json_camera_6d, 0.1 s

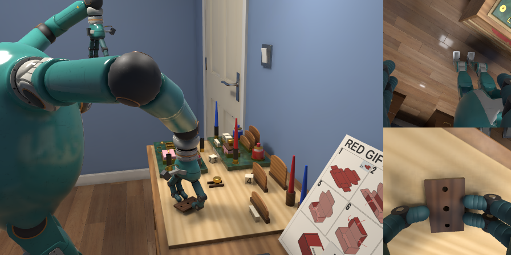R -11 221 896, 2 95 31, -66 -22 72, 37, tips 0 -29 129, 12 25 130, -12 25 130. L -389 -287 1328, 3 95 30, 62 22 -75, 126, tips 0 75 145, 12 -74 147, -12 -74 147. Base. Camera 507, -3 -95 -31
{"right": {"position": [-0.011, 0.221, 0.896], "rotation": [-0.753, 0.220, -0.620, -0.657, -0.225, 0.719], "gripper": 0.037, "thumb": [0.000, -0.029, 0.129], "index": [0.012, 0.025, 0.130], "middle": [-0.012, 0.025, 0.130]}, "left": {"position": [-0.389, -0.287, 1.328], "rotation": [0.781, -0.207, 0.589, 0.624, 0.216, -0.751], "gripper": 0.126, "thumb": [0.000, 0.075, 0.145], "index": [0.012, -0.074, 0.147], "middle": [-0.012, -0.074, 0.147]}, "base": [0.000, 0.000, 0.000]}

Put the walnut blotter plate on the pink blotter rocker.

{"right": {"position": [-0.013, 0.207, 0.899], "rotation": [-0.739, 0.225, -0.635, -0.674, -0.220, 0.706], "gripper": 0.023, "thumb": [0.000, -0.026, 0.128], "index": [0.012, 0.023, 0.130], "middle": [-0.012, 0.023, 0.130]}, "left": {"position": [-0.389, -0.287, 1.328], "rotation": [0.781, -0.207, 0.590, 0.624, 0.216, -0.751], "gripper": 0.126, "thumb": [0.000, 0.075, 0.145], "index": [0.012, -0.074, 0.147], "middle": [-0.012, -0.074, 0.147]}, "base": [0.000, 0.000, 0.000]}
